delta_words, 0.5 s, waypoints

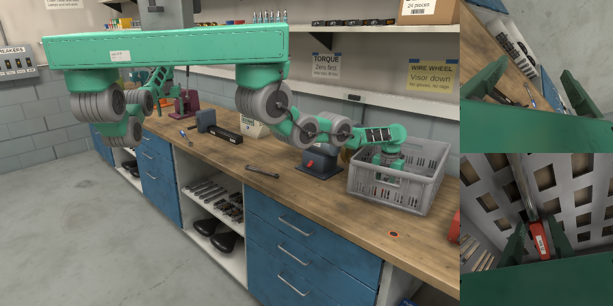R 625 710 1159, 0 100 0, 70 0 -71, 42. L -317 436 1500, 0 100 0, -99 0 13, 104. Base. Camera 731, -2 41 91, 100 5 0

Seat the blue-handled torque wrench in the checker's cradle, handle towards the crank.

R left 11 up 162 near 9 cw 1 open 10 L right 0 B500500500
